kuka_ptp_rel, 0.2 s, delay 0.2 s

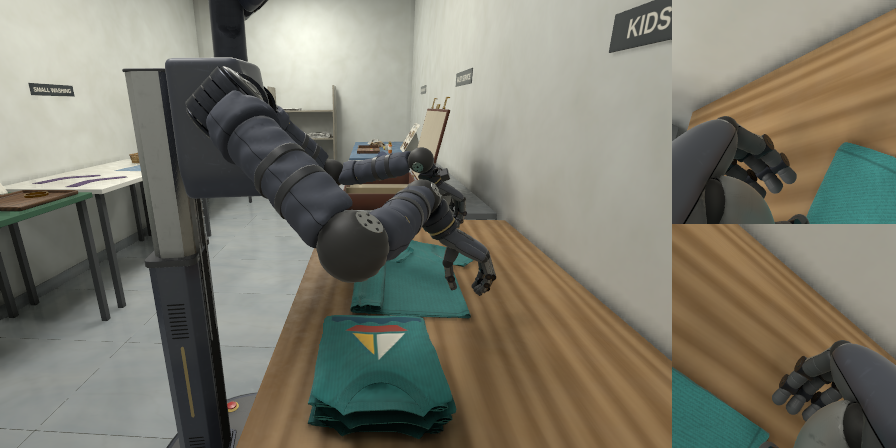R joints 44 44 -65 110 22 -80 72, 529 -190 71, 0 0 -100, 98 -19 0, 32, tips 15 23 124, 21 70 125, 4 70 125, -13 70 122, -28 73 109. L joints 44 24 -45 87 18 -80 49, 639 164 96, 0 0 -100, -98 -17 0, 26, tips 15 -26 124, 21 -68 125, 4 -67 125, -13 -68 121, -28 -69 109. Torso joints 743. Base. Camera 181 -907 443, 9 95 -29, 99 -10 -2

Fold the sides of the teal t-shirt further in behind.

R: GRIP(32.2)
L: PTP_REL {A1 1.37, A2 -0.21, A3 -0.62, A4 -2.94, A5 4.68, A6 4.24, A7 -7.93}
L: GRIP(26.3)
